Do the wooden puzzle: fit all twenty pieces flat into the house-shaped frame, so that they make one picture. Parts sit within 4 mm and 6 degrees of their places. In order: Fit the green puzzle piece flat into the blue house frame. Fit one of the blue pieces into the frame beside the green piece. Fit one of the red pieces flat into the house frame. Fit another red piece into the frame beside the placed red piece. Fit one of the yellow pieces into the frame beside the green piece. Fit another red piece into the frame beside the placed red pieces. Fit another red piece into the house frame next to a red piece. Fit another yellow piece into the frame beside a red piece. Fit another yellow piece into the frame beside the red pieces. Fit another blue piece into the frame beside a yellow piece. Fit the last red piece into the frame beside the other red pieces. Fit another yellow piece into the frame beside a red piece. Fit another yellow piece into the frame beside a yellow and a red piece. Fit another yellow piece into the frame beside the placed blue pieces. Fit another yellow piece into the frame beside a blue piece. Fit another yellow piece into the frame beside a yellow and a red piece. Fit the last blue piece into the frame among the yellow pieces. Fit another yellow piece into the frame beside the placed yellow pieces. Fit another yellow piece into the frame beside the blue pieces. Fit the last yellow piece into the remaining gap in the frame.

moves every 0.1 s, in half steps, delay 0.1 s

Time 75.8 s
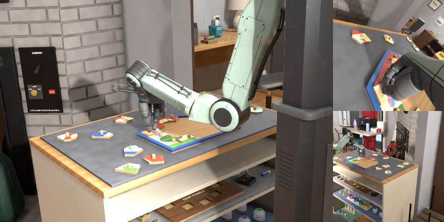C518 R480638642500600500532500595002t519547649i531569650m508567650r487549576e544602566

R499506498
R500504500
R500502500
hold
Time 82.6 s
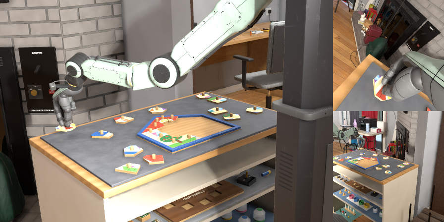C518 R401631645500600500437500578002t519545649i531566650m508567650r487549576e500572584

R500500500500480500500
R500498500499488503500
R500498500499494503500
hold
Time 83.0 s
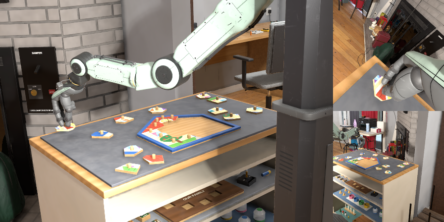C518 R401630645499600500427499569002t519545649i531566650m508567650r487549576e502573586

hold
hold
R500502500
Re498488501
Re498478501
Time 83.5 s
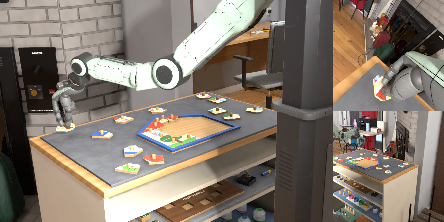C518 R401631645499600500427500568002t519545649i531566650m508567650r487549576e502574586

R500500500e498472501
Re498468501
Re496462502
Re495458502
